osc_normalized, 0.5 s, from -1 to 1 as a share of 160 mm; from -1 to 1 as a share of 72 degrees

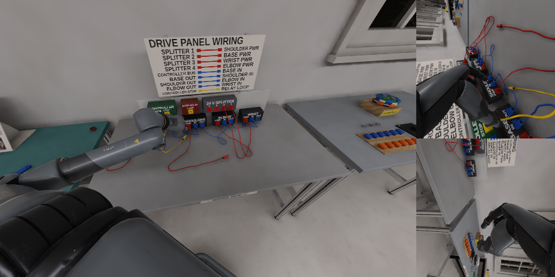R 522 -393 283, 66 -41 -63, 64 75 19, 17, tips 16 23 123, 26 69 125, 6 44 75, -13 40 67. L 491 442 166, 43 61 -67, -73 67 13, 62, tips 17 7 123, 28 -100 125, 6 -44 75, -13 -40 66. Base. Head 30 44. Camera 120 41 597, 62 36 -69, 50 -86 0

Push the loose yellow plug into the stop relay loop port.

[0.000, 0.000, 0.000, 0.000, 0.000, 0.000, 0.65, 0.000, 0.000, 0.000, 0.000, 0.000, 0.000, 0.000, 0.000, 0.000, 0.000, 0.000, 0.000, 0.122, -0.052, -0.333, -0.069, 0.439, -0.157, 0.49, 0.001, -0.122, -0.001, -0.008, 0.108, -0.001, 0.000, 0.000, 0.000, 0.000, 0.000, 0.000, 0.000, 0.000, 0.000, 0.000, 0.000]
